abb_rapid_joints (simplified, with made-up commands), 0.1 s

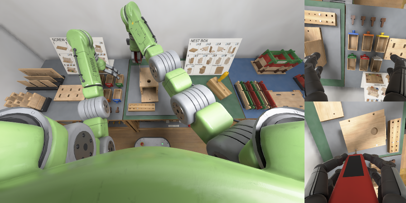R joints -28 69 11 24 133 129 -11, 648 94 278, 2 -1 -100, -99 15 -2, 33, tips 19 -25 146, 18 25 145, -18 27 146, -18 -23 145. L joints 15 -1 81 39 105 165 4, 520 311 244, 0 -1 -100, -6 100 -1, 126, tips 18 89 137, 18 -89 137, -18 -89 137, -18 89 136. Torso joints 800. Base. Head 0 65. Camera 92 1 785, 42 0 -91, 0 -100 0
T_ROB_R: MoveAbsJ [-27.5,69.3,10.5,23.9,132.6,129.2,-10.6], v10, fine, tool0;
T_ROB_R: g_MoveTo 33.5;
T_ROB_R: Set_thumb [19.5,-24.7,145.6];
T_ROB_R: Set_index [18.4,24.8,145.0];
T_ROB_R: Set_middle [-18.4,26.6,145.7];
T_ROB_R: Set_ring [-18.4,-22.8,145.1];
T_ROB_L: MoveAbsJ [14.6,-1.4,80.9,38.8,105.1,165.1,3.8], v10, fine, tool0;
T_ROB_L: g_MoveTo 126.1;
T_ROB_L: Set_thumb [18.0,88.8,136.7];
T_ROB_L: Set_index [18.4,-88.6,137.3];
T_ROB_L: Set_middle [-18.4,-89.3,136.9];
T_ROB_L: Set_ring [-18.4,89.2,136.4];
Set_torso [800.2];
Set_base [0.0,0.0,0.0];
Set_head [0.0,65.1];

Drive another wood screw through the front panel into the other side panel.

T_ROB_R: MoveAbsJ [-27.6,67.8,12.9,24.2,131.2,131.6,-11.1], v100, fine, tool0;
T_ROB_R: g_MoveTo 18.7;
T_ROB_R: Set_thumb [18.4,15.5,122.7];
T_ROB_R: Set_index [18.4,-26.5,112.0];
T_ROB_R: Set_middle [-18.4,-27.3,110.9];
T_ROB_R: Set_ring [-18.4,26.6,112.2];
T_ROB_L: MoveAbsJ [14.6,-1.8,81.4,38.7,105.0,165.2,3.7], v20, fine, tool0;
T_ROB_L: g_MoveTo 125.8;
T_ROB_L: Set_thumb [18.0,88.7,136.7];
T_ROB_L: Set_index [18.4,-89.4,136.4];
T_ROB_L: Set_middle [-18.4,-90.0,136.3];
T_ROB_L: Set_ring [-18.4,89.7,136.6];
Set_base [-0.1,-0.2,0.0];
